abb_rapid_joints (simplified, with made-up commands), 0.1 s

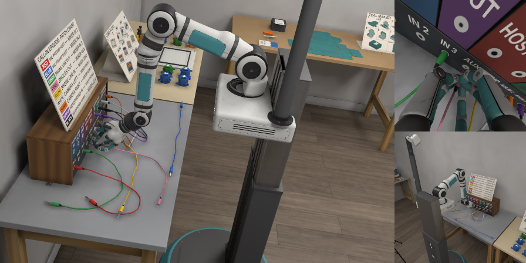R joints -2 65 114 1 -47 108, 630 16 64, 74 1 -67, -20 -95 -23, 5, tips 0 -9 141, 8 -3 140, 5 7 140, -5 13 143, -11 -8 143. Torso joints 908. Camera 221 1493 1169, 0 -84 -55, -99 -8 13
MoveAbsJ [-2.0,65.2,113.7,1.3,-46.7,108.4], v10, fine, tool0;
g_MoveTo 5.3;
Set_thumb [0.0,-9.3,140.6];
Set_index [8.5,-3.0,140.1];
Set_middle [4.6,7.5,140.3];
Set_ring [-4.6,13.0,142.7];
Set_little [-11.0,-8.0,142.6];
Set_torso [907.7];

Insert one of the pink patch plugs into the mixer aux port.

MoveAbsJ [-2.2,65.6,113.1,1.9,-47.1,108.1], v30, fine, tool0;
g_MoveTo 0.0;
Set_thumb [0.0,1.3,132.9];
Set_index [-8.5,2.9,126.2];
Set_middle [-5.4,-7.6,126.3];
Set_ring [6.3,-9.0,124.6];
Set_little [10.0,5.0,125.6];
